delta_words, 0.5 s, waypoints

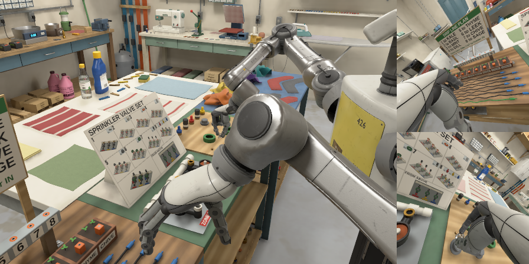R 94 604 1165, 0 100 0, -69 0 72, 4, tips 16 35 133, 17 63 135, 7 48 68, -11 46 60. L -14 388 383, 0 100 0, 100 0 4, 104, tips 9 10 133, 25 -112 135, 7 -113 135, -11 -113 131. Base. Camera 1567, 0 46 89, 100 -1 0

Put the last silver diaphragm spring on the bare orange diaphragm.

R left 52 down 7 near 101 ccw 8 close 4t501512497i502488496m500499501r500500500 L near 1 tipaway 0
